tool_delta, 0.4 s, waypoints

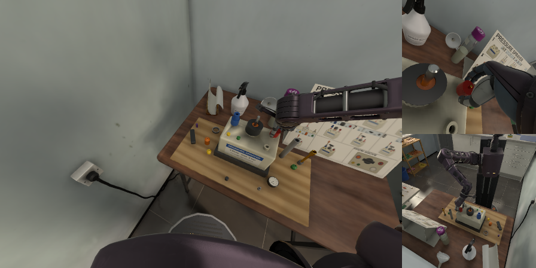R 288 422 327, -1 100 -1, 74 1 67, 34, tips 12 16 104, 20 62 105, 5 62 105, -8 34 50, -18 34 45. Base. Camera 612, 0 80 60, 100 0 0

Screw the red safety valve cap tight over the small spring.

R499500500500500402501t500500500i500500500m501501500r500500505l500499504 B500500500
